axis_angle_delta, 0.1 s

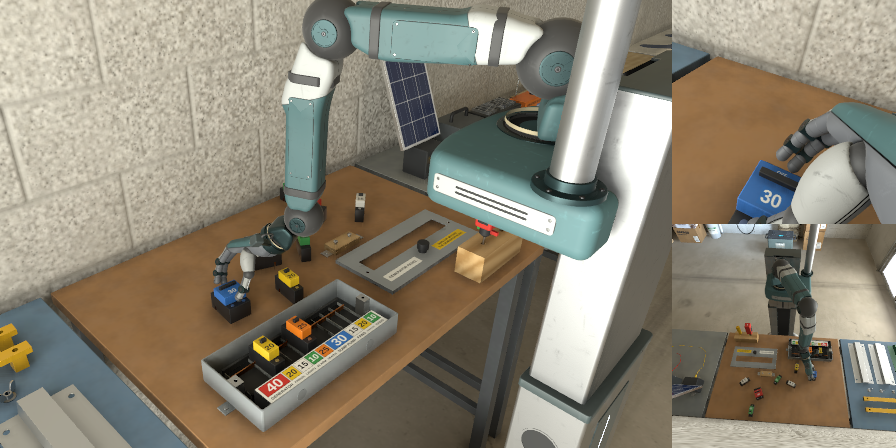R 535 273 863, 4 46 -89, 100 -9 0, 58, tips 15 10 124, 21 84 125, 4 83 126. Base. Camera -295 839 1588, 59 -63 -50, -72 -69 2

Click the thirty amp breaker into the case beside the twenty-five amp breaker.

position: 0.0 -0.1 -0.5; rotation: 0.68 -0.70 0.20 0.1; gripper: 4.7; thumb: 0.0 0.6 0.0; index: 0.0 -0.6 0.0; middle: 0.0 -0.5 0.0
base: 0.0 0.0 0.0
